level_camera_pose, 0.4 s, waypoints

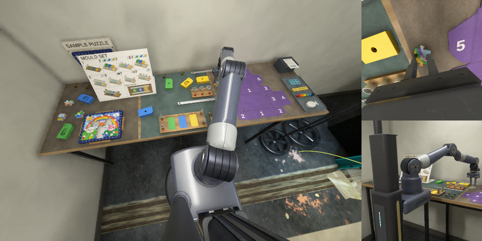R 290 696 718, 0 100 -2, 98 0 17, 26. Base. Camera 733, 0 89 46, 100 0 0
R572674430500600498598500517026 B500500500

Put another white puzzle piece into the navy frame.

R572676430501600499599499517026
